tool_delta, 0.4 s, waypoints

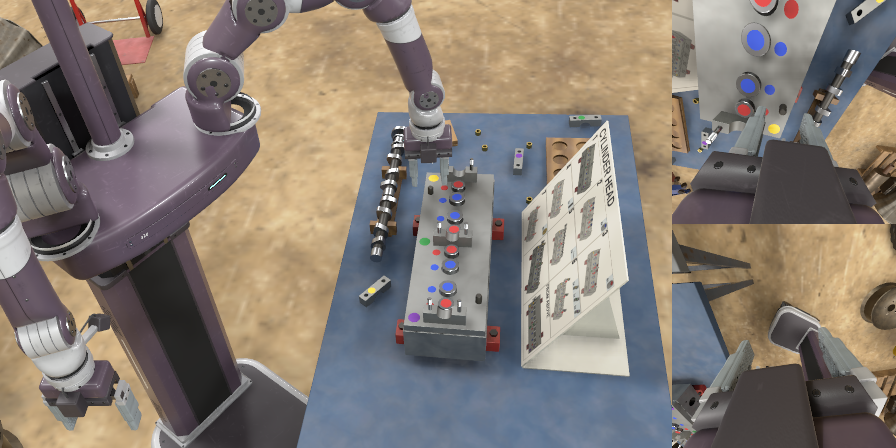R -482 965 608, 0 100 -1, -100 0 7, 94. L 75 1034 1184, 0 100 0, -100 0 6, 51. Base. Camera 1196, -8 69 72, 99 12 0

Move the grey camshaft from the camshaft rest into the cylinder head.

R500501500500500500500 L451537497491500506510 B500500500
